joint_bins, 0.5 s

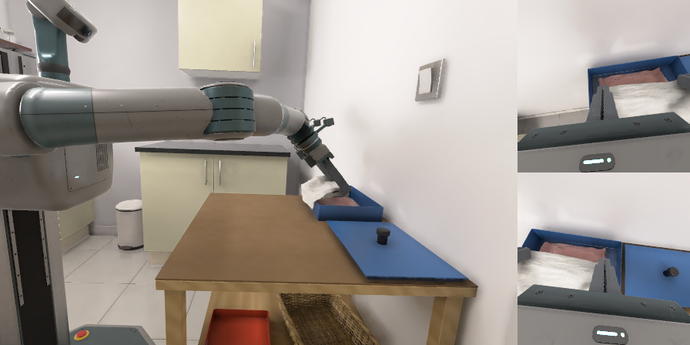R joints 95 -4 -95 62 -123 72 -106, 841 110 91, 66 -1 -75, -2 -100 0, 2. L joints 108 40 -117 88 69 -48 59, 844 293 90, 66 -1 -75, -2 -100 0, 2. Torso joints 549. Base. Camera 552 -689 278, 2 98 -18, 100 -1 4

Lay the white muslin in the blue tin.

111 105 125 61 131 97 94 64 103 109 133 82 136 145 106 64 128 128 128 128
